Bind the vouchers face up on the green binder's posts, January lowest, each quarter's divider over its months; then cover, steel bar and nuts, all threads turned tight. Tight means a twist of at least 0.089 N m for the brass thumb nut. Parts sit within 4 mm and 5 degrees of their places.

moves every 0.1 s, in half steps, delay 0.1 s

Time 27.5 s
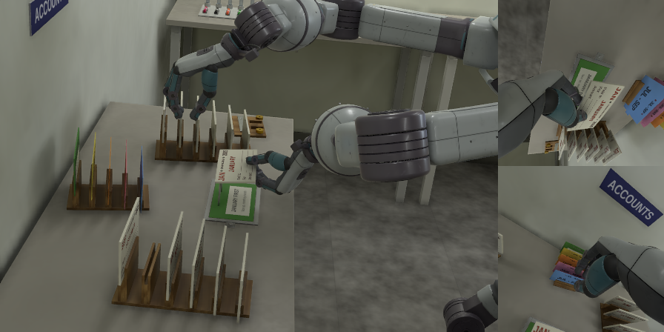C525 R481665675486599501401486506014t521541653i534575655m509576654e576629770 L522702685423510563491401506000t522451653i531432654m506432654e572628553

L496512505497504498500
L496516505497502498500
L500520503497502498500
L502520501
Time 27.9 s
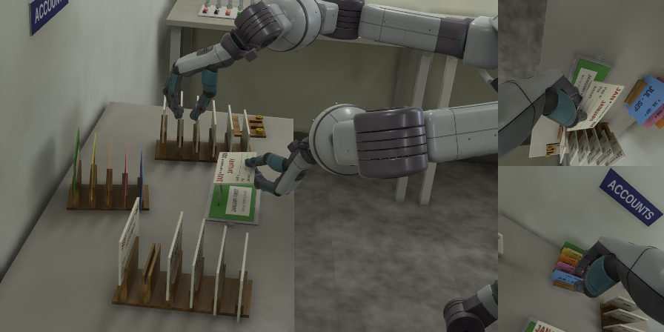C525 R481665675486599501401486506014t521541653i534575655m509576654e576629770 L521705686425513565490401508000t522451653i531432654m506432654e571627554

L500516500
L500512500
hold
hold
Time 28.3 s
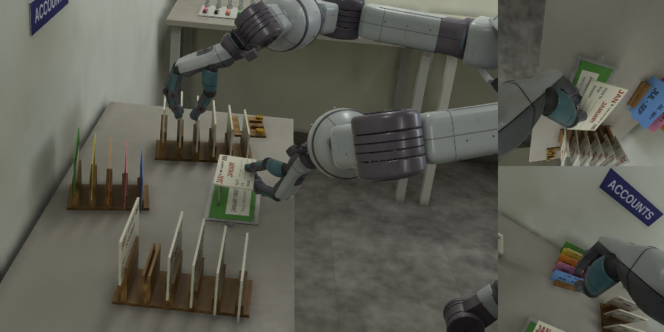C525 R481665675486599501401486506014t521541653i534575655m509576654e576629770 L521708686425513565490401509000t522451653i531433654m506432654e571629555

hold
L499500502
L499500504
L496500505
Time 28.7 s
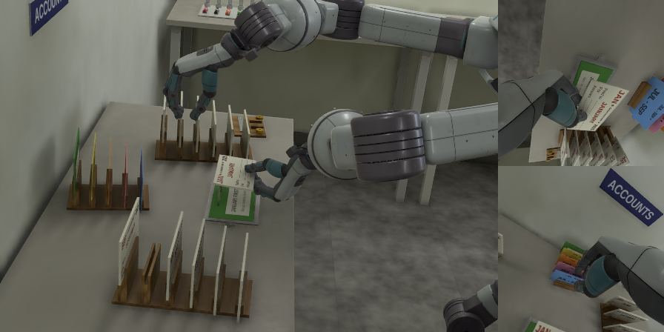C525 R481665675486599501401486506014t521541653i534575655m509576654e576629770 L521708686425514565490401509000t522451653i531433654m506432654e571629555

hold
L494500501
L494502498
L495500496t505465484i498523489m500515492
